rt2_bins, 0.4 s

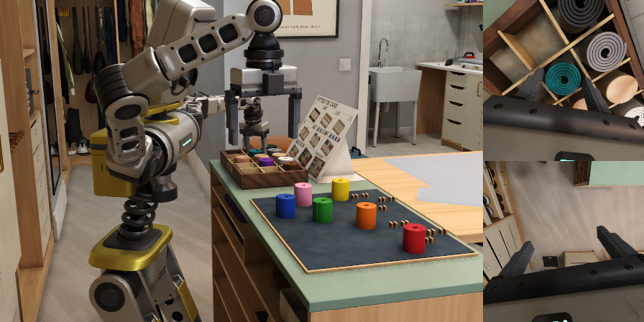R 378 -413 391, 0 0 -100, 81 59 0, 110. L 166 794 74, 7 16 -98, 92 -40 0, 67. Base. Camera 532 -1431 602, -18 95 -24, 98 19 -1

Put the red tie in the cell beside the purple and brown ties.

0 128 128 128 128 128 128 0 153 93 154 131 126 112 93 128 128 128
